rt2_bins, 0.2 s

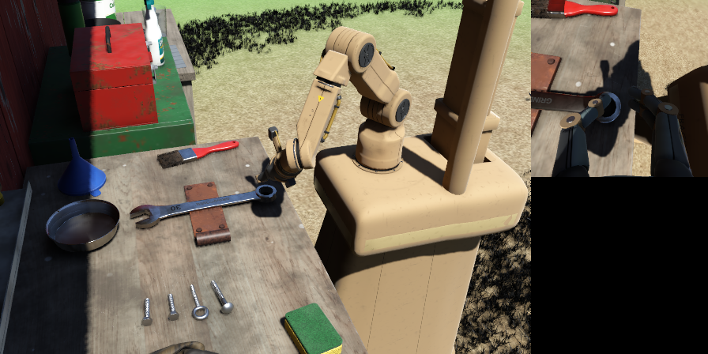R 313 -15 938, 3 -72 -69, -98 -15 11, 22, tips 0 -19 122, 10 18 123, -10 18 123. Camera 585 923 1612, -21 -79 -57, -97 26 0

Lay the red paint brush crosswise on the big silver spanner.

0 129 127 131 128 127 128 197 128 125 128 128 130 128 128 130 128
